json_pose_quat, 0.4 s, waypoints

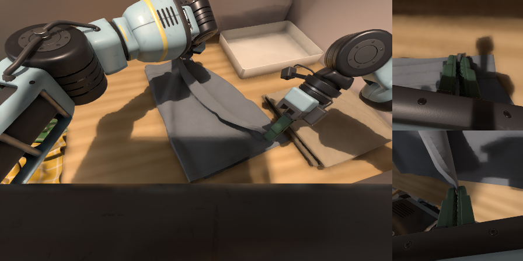R 371 -192 871, -36 42 -83, 34 -77 -54, 3. L 729 65 853, 53 37 -76, 22 -93 -30, 7. Base. Head 0 62. Camera 203 0 1213, 47 0 -88, 0 -100 0
{"right": {"position": [0.371, -0.192, 0.871], "rotation": [0.258, -0.932, -0.220, 0.131], "gripper": 0.003}, "left": {"position": [0.729, 0.065, 0.853], "rotation": [0.180, -0.936, -0.059, -0.296], "gripper": 0.007}, "base": [0.000, 0.000, 0.000], "head": [-0.001, 1.080]}

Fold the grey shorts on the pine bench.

{"right": {"position": [0.389, -0.236, 0.839], "rotation": [0.234, -0.944, -0.208, 0.099], "gripper": 0.001}, "left": {"position": [0.740, 0.040, 0.835], "rotation": [0.171, -0.936, -0.064, -0.302], "gripper": 0.004}}
